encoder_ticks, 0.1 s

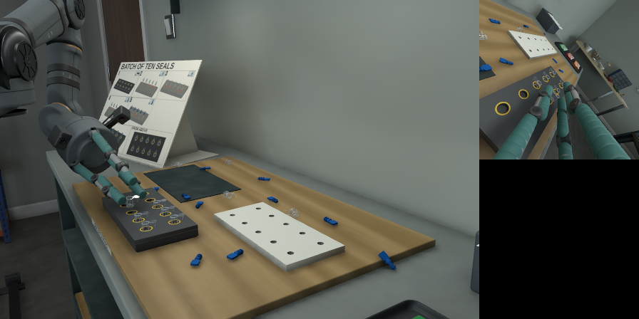R joints 15 -75 62 141 -68 66 -90, 375 -137 70, 19 -94 -30, 6 -29 95, 27. Torso joints 763. Base. Camera 223 -794 278, 47 85 -25, 87 -49 -4
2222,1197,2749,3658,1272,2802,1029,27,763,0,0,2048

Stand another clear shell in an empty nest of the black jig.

2224,1196,2754,3652,1271,2799,1034,25,763,0,0,2048
